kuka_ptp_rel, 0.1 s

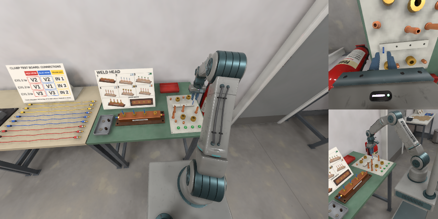R joints 13 38 2 90 -2 51 -12, 610 -114 83, 0 0 -100, -2 100 0, 20. Torso joints 497. Base. Head -2 50. Camera 1 147 678, 65 -3 -76, -4 -100 0

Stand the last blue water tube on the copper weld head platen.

PTP_REL {A1 -0.07, A2 0.63, A3 -0.03, A4 0.21, A5 -0.02, A6 -0.82, A7 0.07}
